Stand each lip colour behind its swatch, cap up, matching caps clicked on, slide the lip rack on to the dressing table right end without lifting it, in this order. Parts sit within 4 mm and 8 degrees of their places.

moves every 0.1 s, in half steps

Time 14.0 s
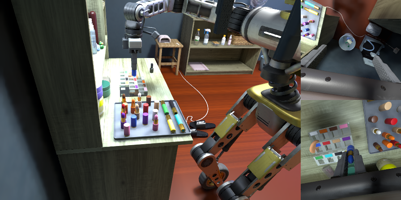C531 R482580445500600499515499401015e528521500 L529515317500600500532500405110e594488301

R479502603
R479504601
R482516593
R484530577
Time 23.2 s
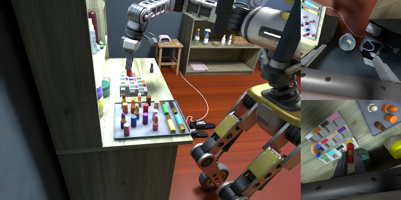C531 R477581445483599502484500401014e528520501 L529515317500600500532500405110e594488301

R502504576500464500500
R503512574500466500500
R503524568502468500500
R502540546502478500500
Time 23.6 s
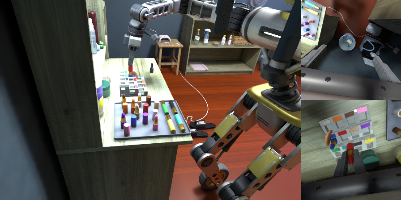C531 R477584461483598498510500401014e538524513 L529515317500600500532500405110e594488301

R501550520500490500500
R500548506
R500538502
R500520500
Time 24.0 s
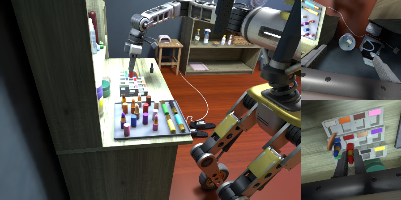C531 R477594464483598497515500401014e538527514 L529515317500600500532500405110e594488301

hold
R500500500
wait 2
R500504500
R500510500
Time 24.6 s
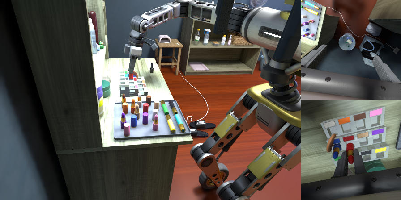C531 R477595464483598497515500401014e538527514 L529515317500600500532500405110e594488301

R500512500
R500510500
R500510500
R500512500e496496496
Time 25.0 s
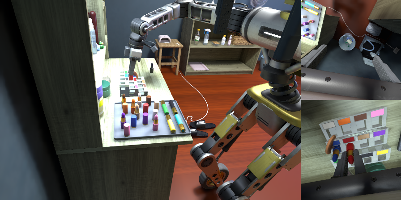C531 R477597464483598497515500401014e538528513 L529515317500600500532500405110e594488301

R500512500
R500510498
R502512500
R500512500
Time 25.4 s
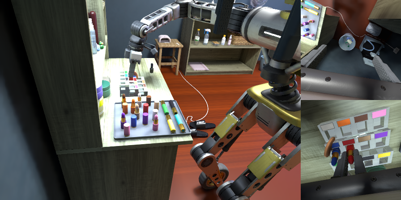C531 R477600464483598497515500401014e538528513 L529515317500600500532500405110e594488301

R500508500
hold
hold
R500500500500500500510
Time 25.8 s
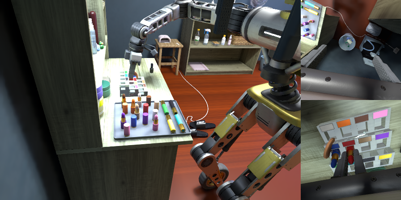C531 R477601464483598497515500401014e538528513 L529515317500600500532500405110e594488301

hold
hold
hold
R500488500
R500466500
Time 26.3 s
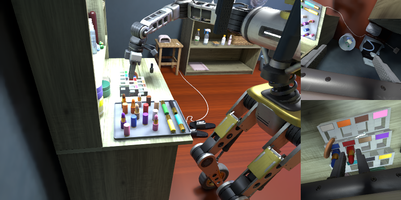C531 R477600464483598497515500401024e538528513 L529515317500600500532500405110e594488301

R500440496
R502422490
R505430468
R511462432
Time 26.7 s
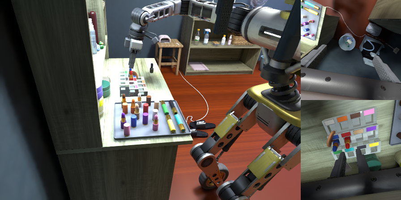C531 R478586460482598497515500401024e538524513 L529515317500600500532500405110e594488301

R512488408e458478452
R515502401e455480444
R517506401
R517510401
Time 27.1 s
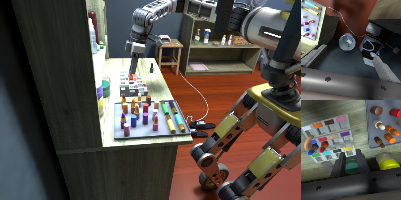C531 R481585439483598498515500401024e528521501 L529515317500600500532500405110e594488301

R517510401
R517508401
R517508401
R515508401
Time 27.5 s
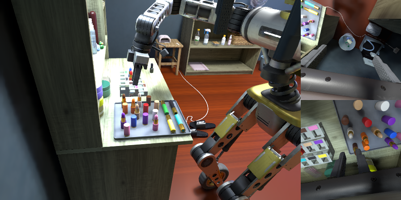C531 R485587417483598498515500401024e520520485 L529515317500600500532500405110e594488301

R514514407
R514524419e482506423
R509530440e489508443
R505534472
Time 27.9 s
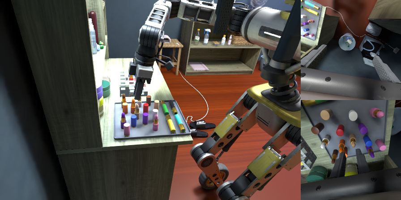C531 R488591399483598498514500401024e516522469 L529515317500600500532500405110e594488301

R502526492
R500512498
hold
hold
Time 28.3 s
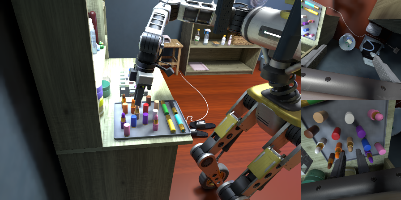C531 R488595398483598498515500401024e515524467 L529515317500600500532500405110e594488301

hold
R500520500
R500542500
R498546500
R500536500
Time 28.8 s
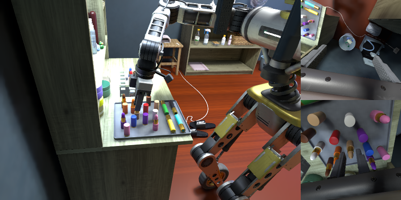C531 R488602398483598497515500401024e515527467 L529515317500600500532500405110e594488301

R500522502
R500510502
hold
hold
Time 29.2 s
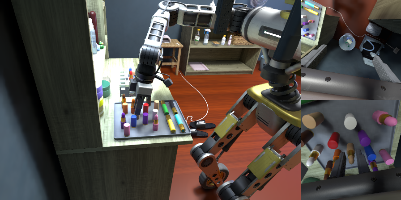C531 R488605398483598497515500401024e515529466 L529515317500600500532500405110e594488301

R500500500500500500485
hold
hold
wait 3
R500476500
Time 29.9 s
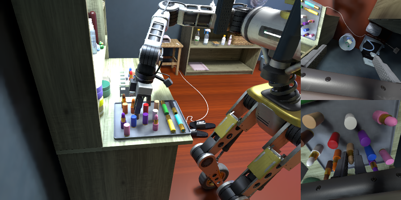C531 R488605398483598498515500401015e515529466 L529515317500600500532500405110e594488301

R500452500
R500430500
R500418502
R497412512
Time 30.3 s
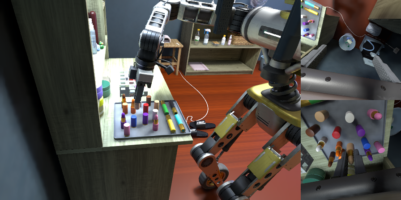C531 R488591399482598497515500401015e516522468 L529515317500600500532500405110e594488301

R497422528
R491452558
R486482585e520490575
R483500597e526498583
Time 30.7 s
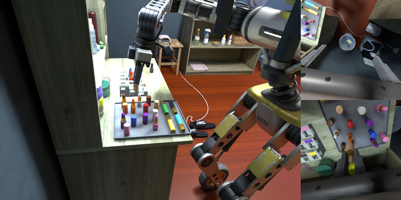C531 R486579408482598497515500401015e519517480 L529515317500600500532500405110e594488301

R483506597e528508579
R483506597e532510576
R485506597e537508572
R485506599
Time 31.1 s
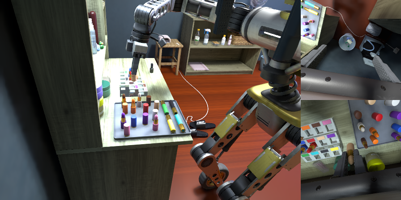C531 R482580432483598497515500401015e526519497 L529515317500600500532500405110e594488301

R483506597
R484516587
R489530574
R494542548
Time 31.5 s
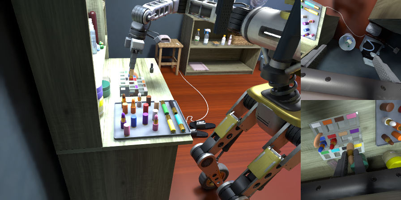C531 R479583450483598497515500401015e534523509 L529515317500600500532500405110e594488301

R497550520
R498544504
R500534500
R500518500
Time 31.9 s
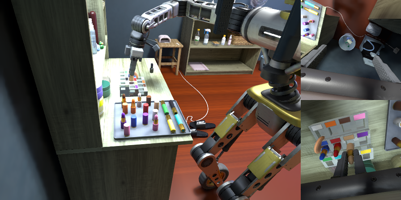C531 R479594454483598498515500401015e534526510 L529515317500600500532500405110e594488301

hold
hold
R500500500
R500504500
R500510500
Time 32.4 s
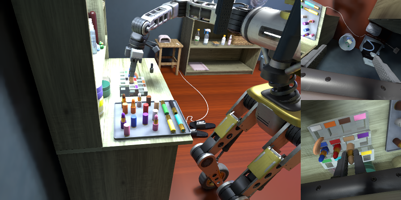C531 R479595454483598497515500401015e534526509 L529515317500600500532500405110e594488301

R500512498
R500512498
R500510500
R500510502
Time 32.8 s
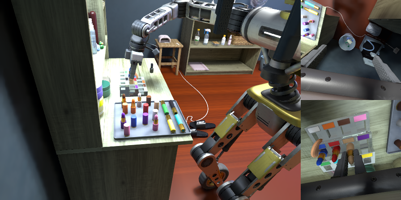C531 R479597454483598497515500401015e534527509 L529515317500600500532500405110e594488301

R500510502
R500512500
R500512500
R500512500
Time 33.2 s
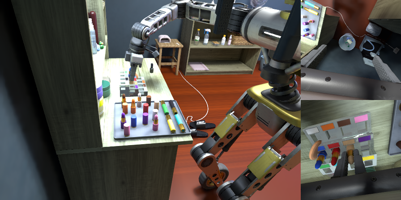C531 R479600454483598498515500401015e534528509 L529515317500600500532500405110e594488301

R500508500
R500504500
hold
hold
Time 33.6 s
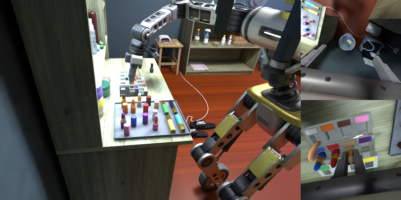C531 R479601454483598497515500401015e534528509 L529515317500600500532500405110e594488301

R500500500500500500510
hold
hold
hold
R500492500
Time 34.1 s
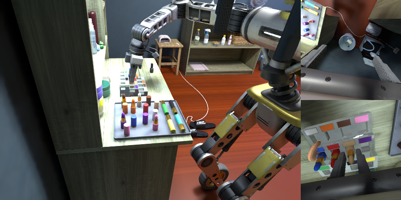C531 R479601454483598497515500401025e534528509 L529515317500600500532500405110e594488301

R500468500
R500442496e504476502
R501422488
R500426468
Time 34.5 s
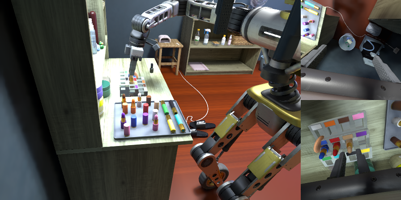C531 R479589453482598497515500401025e534524509 L529515317500600500532500405110e594488301

R497458432
R496486406
R497502396
R497506394
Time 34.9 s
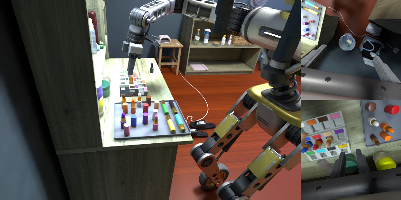C531 R478584435483598498515500401025e526521497 L529515317500600500532500405110e594488301

R497510394e460492416
R497508394
R497508396
R497508396
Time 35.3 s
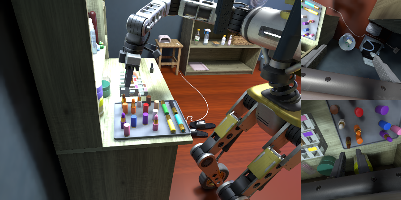C531 R478586411483598498515500401025e518520477 L529515317500600500532500405110e594488301

R497508396
R497510398
R496522408
R497530430
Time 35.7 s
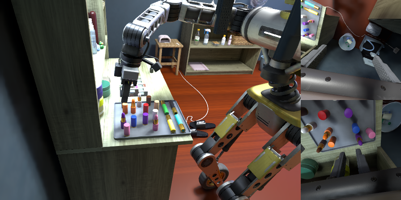C531 R477589389483599498514500401025e515524456 L529515317500600500532500405110e594488301

R498534462
R499530486
hold
hold
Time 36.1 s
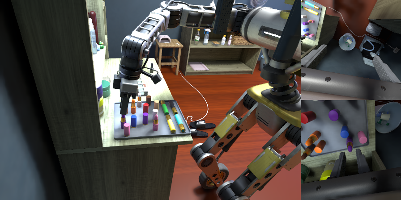C531 R477595384483598498515500401025e515527450 L529515317500600500532500405110e594488301

R500500502
hold
hold
R500522500
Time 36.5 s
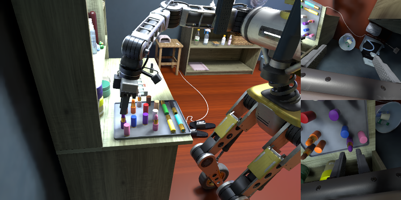C531 R477595384482598497515500401025e515527450 L529515317500600500532500405110e594488301

R500544500
R500546502
R500536500
R500522500
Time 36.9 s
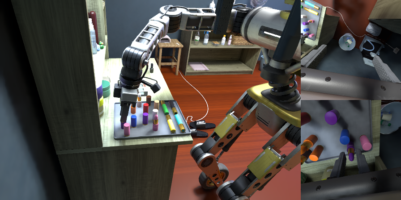C531 R477604384483598498515500401025e515532449 L529515317500600500532500405110e594488301

R500510500
R500502500
hold
R500500500500500500485
